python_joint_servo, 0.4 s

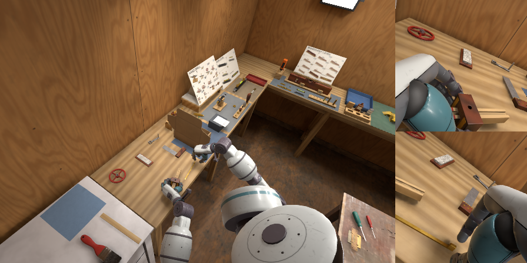R joints -18 17 73 128 59 -76 -10, 203 -694 57, 8 -4 -100, 89 -45 9, 10, tips 21 36 153, 23 78 155, 9 54 93. L joints 64 -6 -91 101 1 -52 115, 356 -529 32, -26 -79 -55, -95 30 1, 50, tips 22 -22 153, 30 -92 154, 6 -92 155. Torso joints 483. Base. Camera 370 128 1191, -11 -69 -72, -99 5 11
right.servo_j([-0.322, 0.296, 1.279, 2.234, 1.022, -1.330, -0.168])
right.gripper.move(0.010)
right.move_thumb(0.021, 0.036, 0.153)
right.move_index(0.023, 0.078, 0.155)
right.move_middle(0.009, 0.054, 0.093)
left.servo_j([1.117, -0.103, -1.583, 1.755, 0.012, -0.904, 2.013])
left.gripper.move(0.050)
left.move_thumb(0.022, -0.022, 0.153)
left.move_index(0.030, -0.092, 0.154)
left.move_middle(0.006, -0.092, 0.155)
torso.move(0.483)
base.move(0.000, 0.000, 0.000)

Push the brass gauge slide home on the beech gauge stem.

right.servo_j([-0.304, 0.310, 1.247, 2.204, 0.996, -1.312, -0.169])
right.gripper.move(0.005)
right.move_thumb(0.021, 0.038, 0.153)
right.move_index(0.023, 0.077, 0.155)
left.servo_j([1.116, -0.104, -1.583, 1.753, 0.013, -0.903, 2.014])
left.gripper.move(0.035)
left.move_thumb(0.025, -0.056, 0.145)
left.move_index(0.030, -0.071, 0.150)
left.move_middle(0.006, -0.080, 0.151)
